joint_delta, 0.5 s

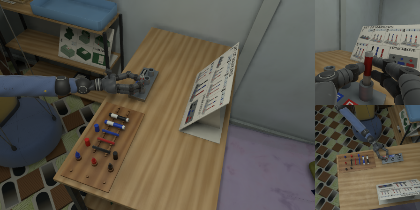R joints 14 12 -39 79 11 6 108, 900 63 97, 89 45 2, 45 -89 1, 12, tips 0 -17 176, 15 18 178, -15 18 178. Torso joints 876. Base. Camera 1149 -723 886, -12 64 -76, 96 28 8

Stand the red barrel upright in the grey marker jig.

R503498493481507514505488t500510496i500492497m500492497 B500500500
